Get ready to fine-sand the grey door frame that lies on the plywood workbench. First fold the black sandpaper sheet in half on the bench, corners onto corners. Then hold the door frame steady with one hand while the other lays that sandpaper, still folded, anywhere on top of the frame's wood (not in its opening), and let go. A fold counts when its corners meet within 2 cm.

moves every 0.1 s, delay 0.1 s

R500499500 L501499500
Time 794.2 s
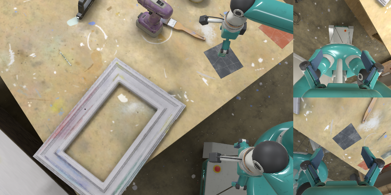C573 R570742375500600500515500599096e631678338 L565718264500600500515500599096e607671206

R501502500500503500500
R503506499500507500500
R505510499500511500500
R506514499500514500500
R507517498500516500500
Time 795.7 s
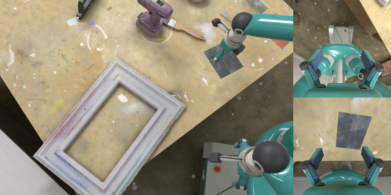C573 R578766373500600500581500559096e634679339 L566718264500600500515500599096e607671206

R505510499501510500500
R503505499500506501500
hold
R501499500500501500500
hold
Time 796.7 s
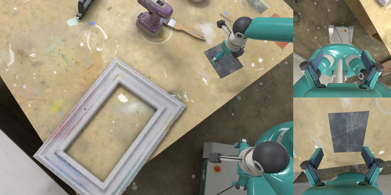C573 R581775375500600500588500547096e634680341 L566718264500600500515500599096e607671206

R508529512
R504526505
R501520501
R501513500
R501506500
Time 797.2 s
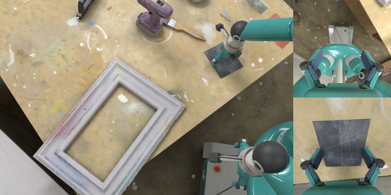C573 R584789380500600500588500548096e630685347 L566718264500600500515500599096e607671206

R500501500
hold
hold
hold
hold
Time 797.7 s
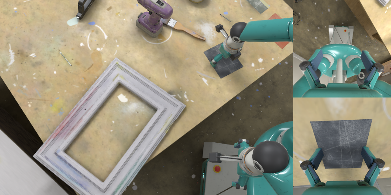C573 R584791380500600500588500548096e629686348 L566718264500600500515500599096e607671206

hold
R501498500
hold
hold
R500499500
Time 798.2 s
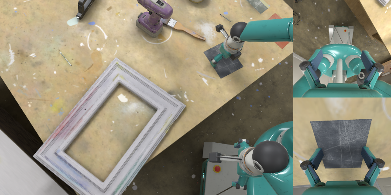C573 R584790380500600500588500548096e629686348 L566718264500600500515500599096e607671206

hold
R500500500
R500501500
R500501500500500500492
R500500500 L500499500
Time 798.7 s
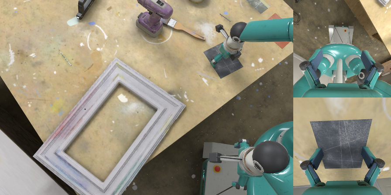C573 R584791380500600500588500548096e629686348 L566718264500600500515500599096e607671206

R500499500500500500490
hold
R501500500500500500490
R501501500499500500490
R501502499499500500490
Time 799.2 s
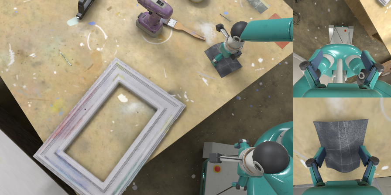C573 R584789380500600501588500548082e629685348 L566718264500600500515500599096e607671206

R500502499500500500490
R500502499500500500490
R501502500499500500490
R501502500499500500490
R500502500500500500490
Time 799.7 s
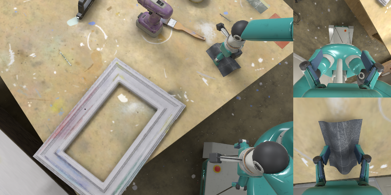C573 R584788380500600500588500547062e630685347 L566718263500600500515500599096e607671206

R500502499
R501502499499500500497
hold
R501502500
R500501500
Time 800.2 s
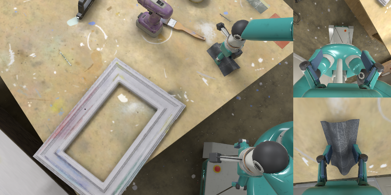C573 R584787380499600500588500547054e630685347 L566718264500600500515500599096e607671206

hold
hold
R501499500500500500490
R501498499500500500490
R501497499500500500490
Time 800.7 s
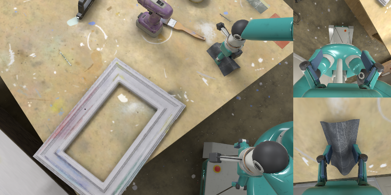C573 R584787380500600500588500547052e630685347 L565718264500600500515500599096e607671206

R501496500500500500490
R500494500500500500490
R500493500500500500490
R500493500500500500490
R501493500500500500490
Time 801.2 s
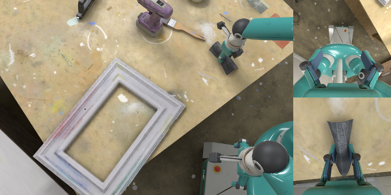C573 R584785379500600500588500547027e631684346 L565718264500600500515500599096e607671206

R501493500500500500490
R500494500500500500490
R500495500500500500493
R500497500500500500495
hold
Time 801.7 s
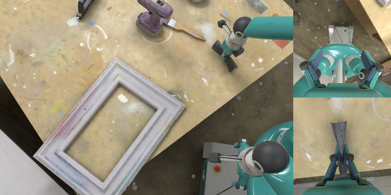C573 R584782380500600500588500547003e632683345 L565718264500600500515500599096e607671206

R501501500500500500540
R501501500500500500540
R500500499500500500540
R500499499500500500540
R501499500500500500540
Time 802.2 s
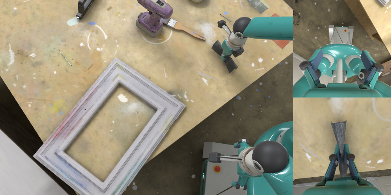C573 R584782379500600500588500547013e632683345 L565718264500600500515500599096e607671206

R501499500500500500540
R500499500500500500529
hold
hold
hold
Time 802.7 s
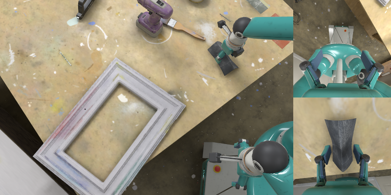C573 R584782379500600500588500547061e632683345 L565718264500600500515500599096e607671206

R500499501
R497499507
R493500514
R489501520
R488501523
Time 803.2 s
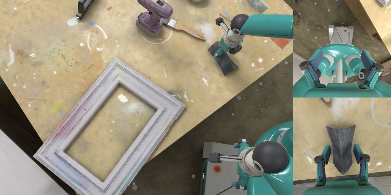C573 R581783384500600500588500547061e630684347 L566718264500600500515500599096e607671206

R490500521
R493499515500500500480
R496498507
R499498502500500500463
R500496500
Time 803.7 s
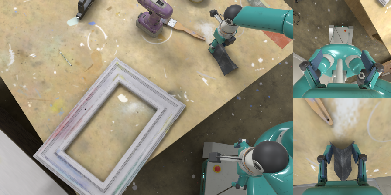C573 R577783392500600500588500547046e625690351 L565718264500600500515500599096e607671206

R500494500501500500490
R500493500501500500490
R501494500500500500490
R501495500500500500490
R500496500500500500490
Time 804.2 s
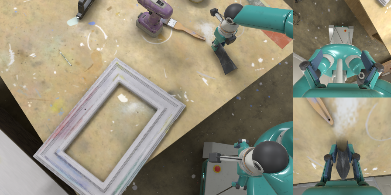C573 R577781392500600500588500547024e626689351 L565718264500600500515500599096e607671206

R500497500500500500491
R500497500500500501493
R501499500500500501495
R501502500
R500504500
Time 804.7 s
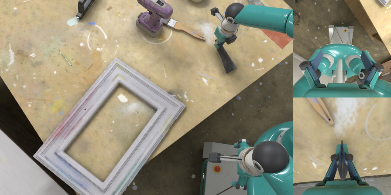C573 R577780392499600500588500547002e626689350 L565718264500600500515500599096e607671206

R500504500500500499540
R501502500500500500540
R500500500500500500540
R501499500500500500540
R500499499500500500540
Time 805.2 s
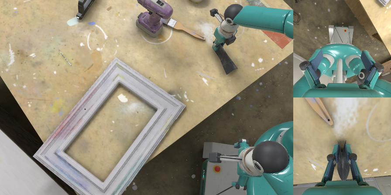C573 R577782392500600500588500547023e626689351 L566718264500600500515500599096e607671206

R500499500500500500531
hold
hold
R502499498
R505499491
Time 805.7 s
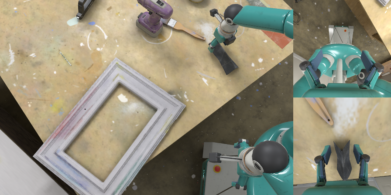C573 R577782392500600500588500547060e626689351 L565718264500600500515500599096e607671206

R510499482
R515500472
R519500465
R520500464
R519500465
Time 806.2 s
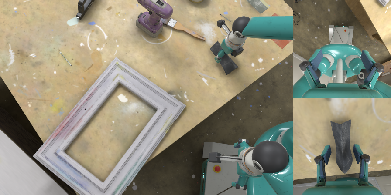C573 R585783378500600500588500547060e631683346 L565718264500600500515500599096e607671206

R516500472
R511500481499500500481
R505499491
R502498497500500500463
R501496499
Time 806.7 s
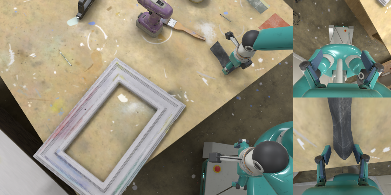C573 R591783367500600500588500547057e638678340 L565718264500600500515500599096e607671206

R500494500500500500460
R500494500500500500490
R500495500500500500490
R500495500500500500494
R500496500500500500493
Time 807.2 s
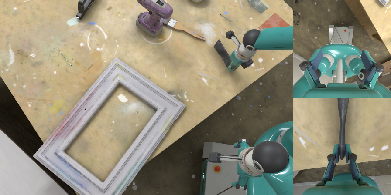C573 R591781367500600500588500547016e639677339 L565718264500600500515500599096e607671206

R501497500499500500493
hold
R500499500500500500500
R500499500
R500499500500500500495
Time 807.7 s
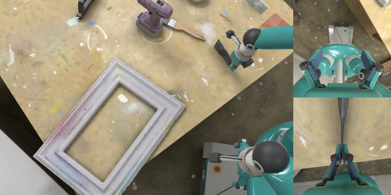C573 R591780367500600500588500547003e639677338 L565718264500600500515500599096e607671206

hold
hold
R499499500502500496500
R498499499505500492500
R497499498507500488500
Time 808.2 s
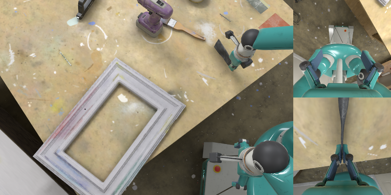C573 R590780367504600502588496547002e638677339 L566718264500600500515500599096e607671206

R497499497508500485500
R496499498509500484500
R496500498509500484500
R496500498509500484500
R496500498509500484500
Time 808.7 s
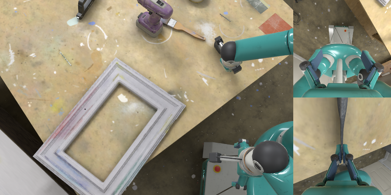C573 R588780366532593517582464544002e626681340 L565718264500600500515500599096e607671206

R496501497508500484500
R497501497508500484500
R497501498509500484500
R497501498509500485500
R498501499507500488500
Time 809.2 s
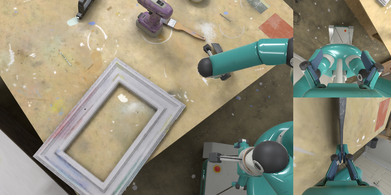C573 R586781365558576531567434536002e609690340 L565718264500600500515500599096e607671206

R499500499504500492524
R500500499502500496500
hold
R501499500
hold
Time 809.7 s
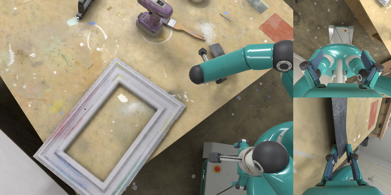C573 R585782364565567535559426532026e601695339 L565718264500600500515500599096e607671206

hold
R499498499500499500500
R493494496498497500500
R486489492496494501503
R482485491495492501500
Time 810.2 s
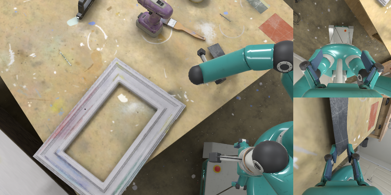C573 R583780363564568536558427535026e601695339 L565718264500600500515500599096e607671206

R483484493495491501507
R489489497494489502500
R495493500492487503505
R498495502491486503500
R498495503491485503504
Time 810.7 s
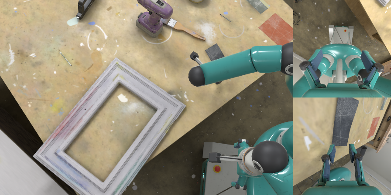C573 R576775361553575539551435556037e604690335 L565718264500600500515500599096e607671206

R498495504491485503500
R498494504491485503505
R498495504491485503500
R498496505491485503505
R498497505490485502500
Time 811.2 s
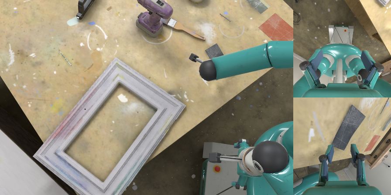C573 R575773363537584539535449579047e612684335 L565718264500600500515500599096e607671206

R498497505490485502508
R499498505491484503500
R499499505491484504509
R498499505491485503500
R498499505491485503509
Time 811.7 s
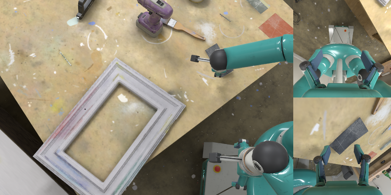C573 R574772366522592532511466593065e621681336 L566718264500600500515500599096e607671206

R498499505491485503500
R498500505491485503509
R498500506491485503500
R498500506491485503509
R498500505490484503500
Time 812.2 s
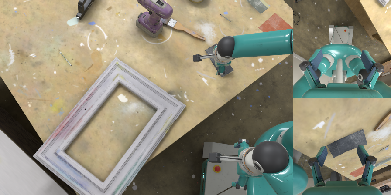C573 R572773369509598519484482597080e626680338 L565718264500600500515500599096e607671206

R498500505490484502509
R498500506491485502500
R499501505492486503506
R499500504493488503500
R500499503495491502500
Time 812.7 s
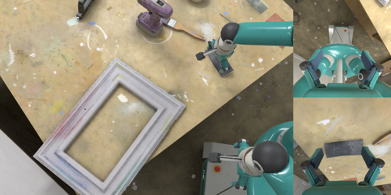C573 R571774372501600504458497591096e628681341 L565718264500600500515500599096e607671206

hold
R500499500499499500500
hold
hold
R505508503
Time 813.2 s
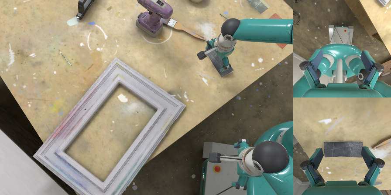C573 R571774372500600500452500588096e627682342 L565718264500600500515500599096e607671206

R510518505500501500500
R513523506
R513523506
R511521505
R508518505
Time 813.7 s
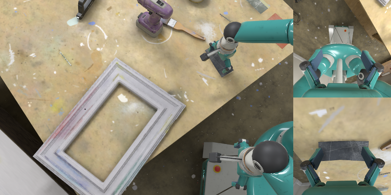C573 R576785375500600499453500588096e627684345 L565718264500600500515500599096e607671206

R505514503
R502509501
R501504499
hold
hold
